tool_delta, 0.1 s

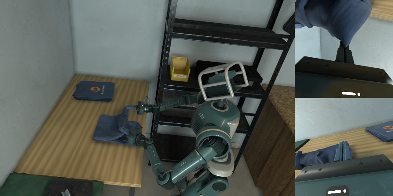R -44 1076 1470, -100 5 5, 5 0 100, 2. L -61 1079 1218, -82 -1 57, -57 -1 -82, 4. Base. Camera 2025, 5 55 83, 100 -9 0

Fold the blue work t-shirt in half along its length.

R489499496493506500498 L511497495494493500496 B500500500
